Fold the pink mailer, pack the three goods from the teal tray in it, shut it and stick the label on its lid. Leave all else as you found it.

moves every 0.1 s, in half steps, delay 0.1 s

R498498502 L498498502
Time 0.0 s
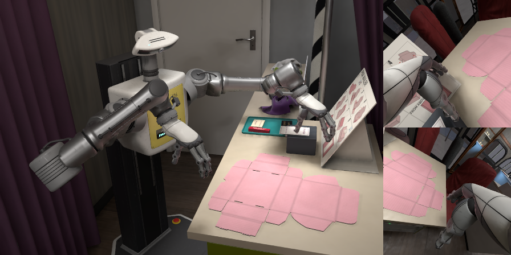C524 R490639491500600500578500438104t509490633i525612635m507613635r489613631e403616459 L599650553500600500422500562103t509510633i525388635m506387635r489387631e591634651

R498494502 L498494502
R498484502e504488499 L498482502e500486498
R500468502e504470499 L498468502e499470496
R498454502e504458499 L498454502e500458498
R498446502e504454499 L498446502e501452496
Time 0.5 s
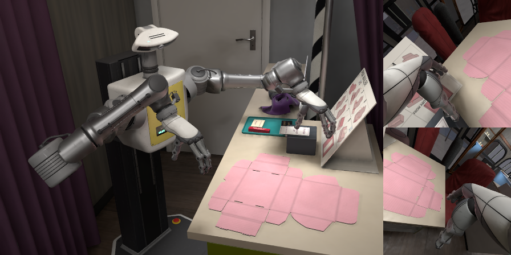C524 R490635491500600500578500438104t509490633i525612635m507613635r489613631e403612459 L599645553500600500422500562103t509510633i525388635m506387635r489387631e591630651

R498448502e506458499 L500448502e501456496
R498454502e506464499 L500456502e499462496
R500458502e504462499 L498460502e500462498
R500462502e502464500 L498462502e499462496
R498464502e502468500 L498464502e499468496
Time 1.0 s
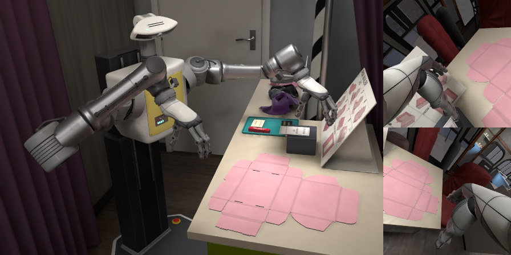C524 R490622491500600500578500438104t509490633i525612635m507613635r489613631e403601459 L599633553500600500422500562103t509510633i525388635m506387635r489387631e591619650

R498464502e504470499 L498462502e499468496
R498464502e504468499 L498462502e500466498
R498464502e504468499 L498464502e500466498
R498464502e502466500 L500464502e500466498
R498466502e502468500 L498468502e500468498
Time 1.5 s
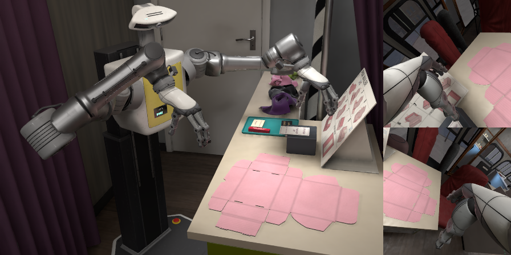C524 R490613491500600500578500438104t509490633i525612635m507613635r489613631e403592459 L599624553500600500422500562103t509510633i525388635m506387635r489387631e591610650

R498476502e500474500 L498476502e498474500
R498488502e502486500
hold
hold
hold
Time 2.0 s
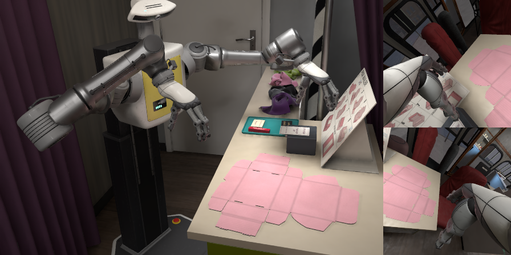C524 R490610491500600500578500438104t509490633i525612635m507613635r489613631e403586459 L599620553500600500422500562103t509510633i525388635m506387635r489387631e591604651

hold
L498496502 B499499501
B494493505
B487483512
B479472520
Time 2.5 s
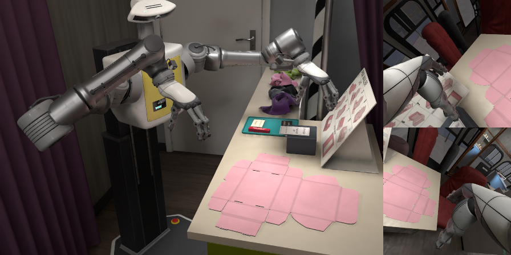C524 R490610491499600500579500439104t509490633i525612635m507613635r489613631e402586459 L598621554499600500421499561103t509510633i525388635m506387635r489387631e590604651

B472463526
B466456531
B463450535
B461447537
B462448537
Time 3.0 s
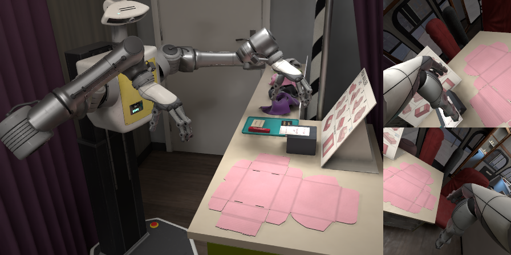C524 R476609489500600500585500447104t509490633i525612635m507613635r489613631e393586449 L576620564500600500415500553103t509510633i525388635m506387635r489387631e561604659

B464451535
B468457531
B472464526
B479473519
B488484511
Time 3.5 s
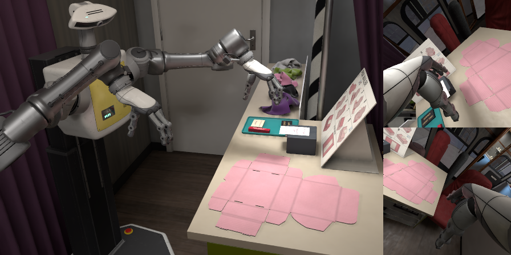C524 R462610485500600500590500457104t509490633i525612635m507613635r489613631e385586436 L554620570500600500410500543103t509510633i525388635m506387635r489387631e527604664

hold
hold
hold
hold
hold
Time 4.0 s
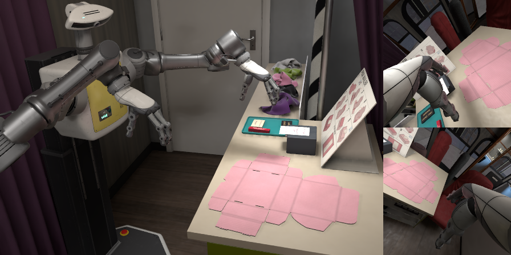C524 R462610485500600500591500459104t509490633i525612635m507613635r489613631e384586434 L553621572499600500409499542103t509510633i525388635m506387635r489387631e521604665

hold
hold
hold
hold
hold
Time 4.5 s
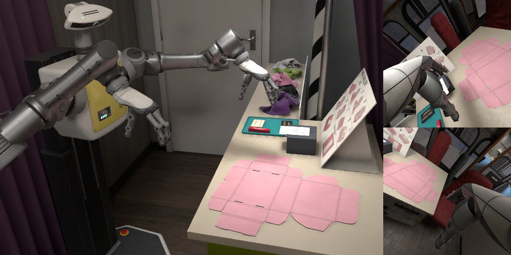C524 R461610485500600500591500458104t509490633i525612635m507613635r489613631e383586434 L552620571500600500409500542103t509510633i525388635m506387635r489387631e521604665

hold
Li499500500m500504500
Li497500500m499525496r499517501
Li494500500m499554477r499546491
Li493500500m500555459r500565460
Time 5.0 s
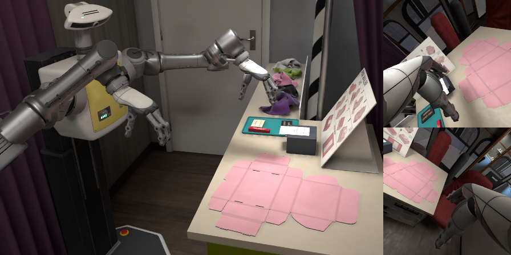C524 R461609485500600500591500458104t509490633i525612635m507613635r489613631e383586434 L552620571500600500409500542097t509510633i523388635m506406633r488399632e521604665

Lm501532455r501547443
Lm501511474r502518455
Lm501503490
Lm500501494r500500494
Lr500500498
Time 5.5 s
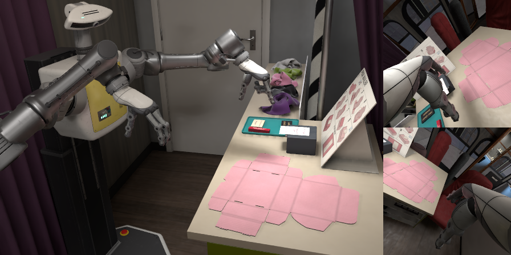C524 R461609485500600500591500458104t509490633i525612635m507613635r489613631e383586434 L552620571500600500409500542073t509510633i517389635m507453585r489456573e521604665

Ri499500500m500496500 Lm500500497
Ri497500500m499475496r499483501
Ri494500500m499446477r499454491
Ri493500499m500445459r500435460
Rm501468455r501453443
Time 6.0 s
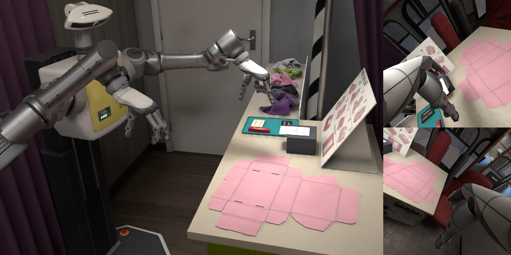C524 R461609485500600500591500458084t509490633i520612635m506568621r488576627e383586434 L552620571500600500409500542073t509510633i517389635m507453580r489457571e521604665

Rm501489473r502482455
Rm501497490
Rm500498494r500500494
Rr500500498
Rm500500497
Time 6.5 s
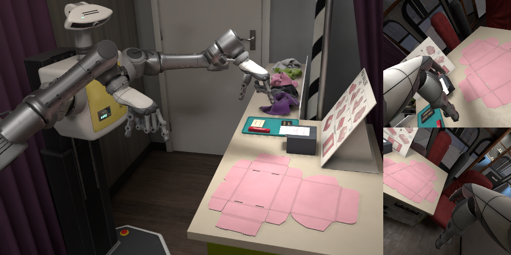C524 R461609485500600500591500458074t509490633i517612634m507547582r489543572e383586434 L552620571500600500409500542073t509510633i517389635m507453580r489457571e521604665

R499500504502500500500
R499502510506502501500
R499504518514504500500e504504501
R498506529522508501500e498498500
R497508537529512502500e500498500
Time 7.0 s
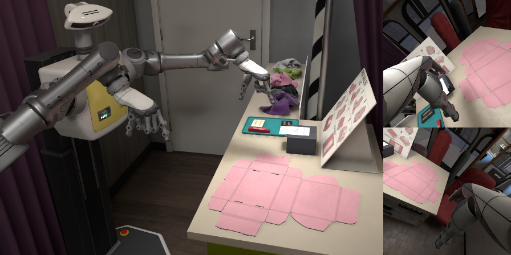C524 R461610488500600507590503457074t509490633i517612634m507547580r489543571e384586434 L552620571500600500409500542073t509510633i517389635m507453580r489457571e521604665

R499508547537516505500e504500499
R498506557548520507500e500502498
R499502563556526510500e502504500
R500498567563532513500e502502502
R500490571569538518500e498500500
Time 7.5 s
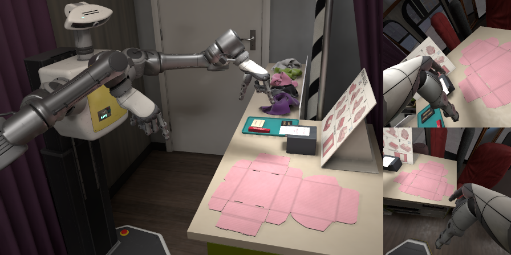C524 R461612503499589545580528447074t509490633i517612634m507547580r489543571e383586434 L552620571500600500409500542073t509510633i517389635m507453580r489457571e521604665

R502482570574546525500e498498500
R508474566580552533500e498500500
R517466560585560540500e498500500
R525460549588568550500e498506498
R535454535591572557500e498504500
